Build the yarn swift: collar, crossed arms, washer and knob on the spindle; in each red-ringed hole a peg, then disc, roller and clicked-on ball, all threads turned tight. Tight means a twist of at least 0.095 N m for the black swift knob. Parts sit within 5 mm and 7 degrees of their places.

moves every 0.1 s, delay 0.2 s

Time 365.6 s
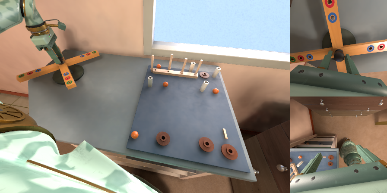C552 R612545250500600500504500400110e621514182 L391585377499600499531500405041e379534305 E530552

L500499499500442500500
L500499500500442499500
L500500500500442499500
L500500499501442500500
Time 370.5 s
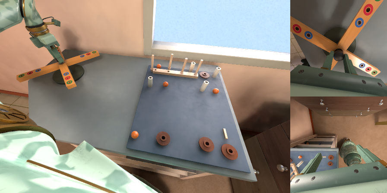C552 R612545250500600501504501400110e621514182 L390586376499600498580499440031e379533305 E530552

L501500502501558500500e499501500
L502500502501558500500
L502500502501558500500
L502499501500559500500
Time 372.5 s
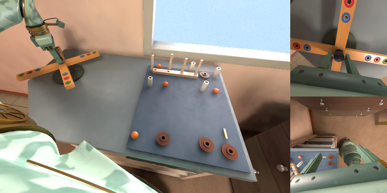C552 R611545250500600500504500400110e621514182 L390585376499600500559500419041e379533305 E530552

L500500500501443500500
L500499500500442500500
L500500500500443500500
L500500500500443500500
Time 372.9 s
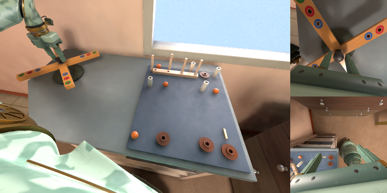C552 R611545250500600500504500400110e621514182 L390586376499600500599501489041e379532304 E530552

L500499499500443500500
L500499499501442499500
L499500499501442500500
L499500499500442500500
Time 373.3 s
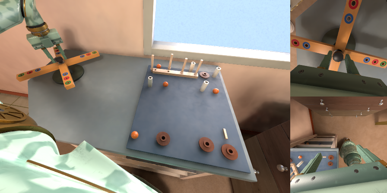C552 R611545250500600500504500400110e621514182 L391586376499600499576501565041e379534305 E530552

L500500500500442499500
L500500500500442499500
L500499499500442500500
L500499499500443500500
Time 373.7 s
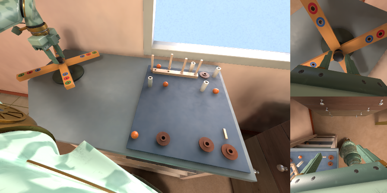C552 R611545250500600500504500400110e621514182 L390586376499600500503500600041e379533305 E530552

L500499500500443500500
L500500500501443499500
L500500499501442499500
L499499499500442500500
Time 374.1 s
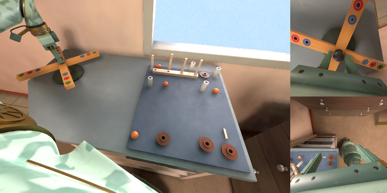C552 R611545250500600500504500400110e621514182 L390585376499600499428500570041e379534305 E530552

L500499500500446500500
L500500500500465500500
hold
hold
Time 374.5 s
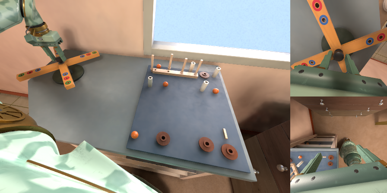C552 R611545250500600500504500400110e621514182 L390585376499600500400499495041e379533305 E530552

hold
L500500500500500500500
hold
L500500499500500499486
hold
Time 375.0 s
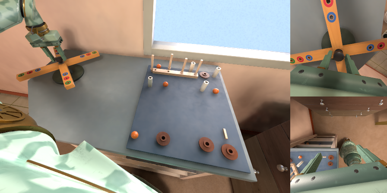C552 R611545250500600500504500400110e621514182 L390586376499600500401499484041e379533305 E530552

L500500499500512500500
L500500500500535500500
L500499499500496500493
hold
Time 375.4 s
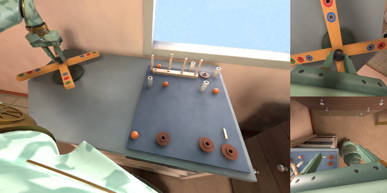C552 R611545250500600500504500400110e621514182 L390586376499600500401499488032e379533304 E530552

hold
L500499499
hold
L500499499500502500500
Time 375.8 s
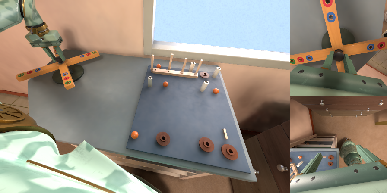C552 R611545250500600500504500400110e621514182 L390586376499600500401499485031e379533304 E530552

L500499499500511500500
L500499499500521500500
L500499499500526500500
L500499499500526500500
L499499499500518500500
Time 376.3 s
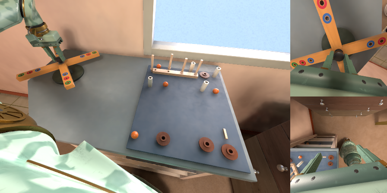C552 R611545250500600500504500400110e621514182 L390586376499600500400499500031e379533304 E530552

L500499499500510500504
hold
hold
hold
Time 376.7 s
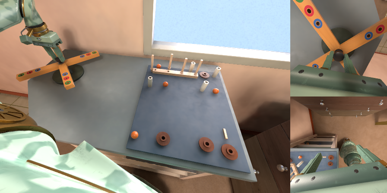C552 R611545250500600500504500400110e621514182 L390586376500600500403500523032e379532304 E530552

hold
hold
hold
L499500498
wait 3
L500499499500500500500
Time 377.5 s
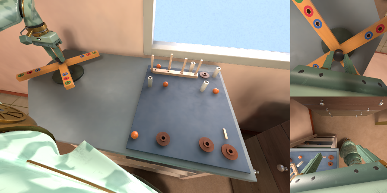C552 R611545250500600500504500400110e621514182 L390586376500600500403500523032e378532304 E530552

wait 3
L499499499500500500510
hold
hold
L500500500
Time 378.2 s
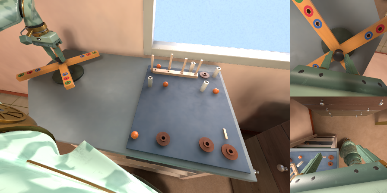C552 R611545250500600500504500400110e621514182 L390586376500600500403500523042e379532304 E530552

L500497500500501500500
L500488499500502501500
L500479498
L501476498
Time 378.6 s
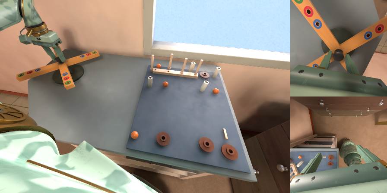C552 R611545250500600500504500400110e621514182 L390585376500600500403500524042e379532304 E530552

L500480499499500499500
L500489499
hold
hold
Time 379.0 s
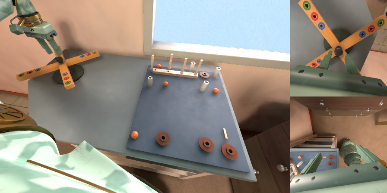C552 R611545250500600500504500400110e621514182 L390576376500600500403500525042e379533305 E530552

hold
hold
L499500500
hold
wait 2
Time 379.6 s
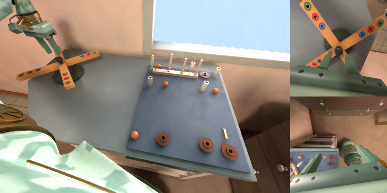C552 R611545250500600500504500400110e621514182 L390576376500600499403500525042e379534305 E530552

hold
L500500499500520501500
L500500499500540501500
L500500499500550500500
L500500500500551500500
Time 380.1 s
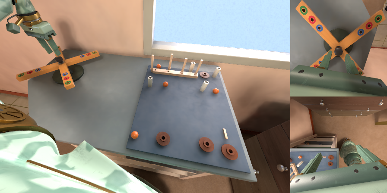C552 R611545250500600500504500400110e621514182 L390576376499600499409499542042e379534305 E530552

L499499500500550500500
L502499500500547500487
L512499500500535501500
L524500500501521502500
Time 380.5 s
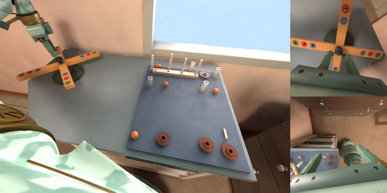C552 R611545250500600500504500400110e621514182 L390576376500600500459500591042e379534305 E530552

L536500501502515503500
L544500501502517503500e509511511
L550499501502519503500e512508514
L551499501503519503500e514507516
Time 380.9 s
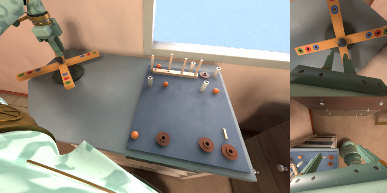C552 R611545250500600500504500400110e621514182 L402576376497600502492498600029e381538308 E530552

L552500502503519503500e516506517
L551500502502519502500e518503518
L551499502502519502500e520500519
L551499502503519503500e521496519
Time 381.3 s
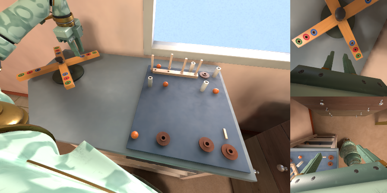C552 R611545250500600500504500400110e621514182 L423575377493599508521494598029e387542314 E530552

L552498502503520503500e523494520
L553498502503520503500e524492519
L553499502502520502500e527490519
L553498503503519502500e529488518
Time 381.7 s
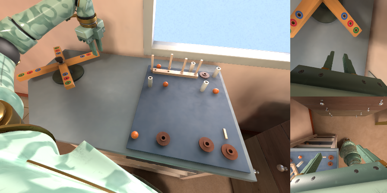C552 R611545249500600500504500400110e621514182 L445574378491599514548492588029e396540322 E530552

L552498502503519503500e531491517
L553498502503520503500e535494517
L553499503503520503500e536493515
L552498503503519502500e536492513
